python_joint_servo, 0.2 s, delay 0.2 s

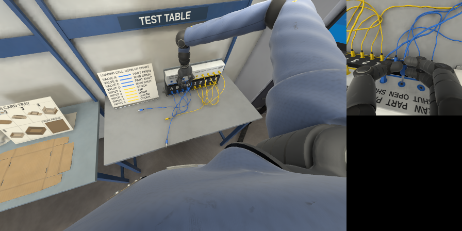R joints 99 40 -120 95 -71 -2 53, 802 -344 168, 4 -15 -99, -2 99 -15, 3, tips 0 -15 160, 15 9 161, -15 12 161. Torso joints 894. Base. Head -17 57. Camera 125 -28 845, 51 -16 -85, -29 -96 0
arm.servo_j([1.728, 0.699, -2.095, 1.661, -1.242, -0.040, 0.921])
arm.gripper.move(0.003)
arm.move_thumb(0.000, -0.015, 0.160)
arm.move_index(0.015, 0.009, 0.161)
arm.move_middle(-0.015, 0.012, 0.161)
torso.move(0.894)
base.move(0.000, 0.000, 0.000)
head.move(-0.299, 1.001)

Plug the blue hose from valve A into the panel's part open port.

arm.servo_j([1.725, 0.690, -2.092, 1.635, -1.241, -0.034, 0.905])
arm.gripper.move(0.000)
arm.move_thumb(0.000, 0.008, 0.143)
arm.move_index(0.015, -0.010, 0.148)
arm.move_middle(-0.015, -0.009, 0.149)
head.move(-0.297, 1.000)
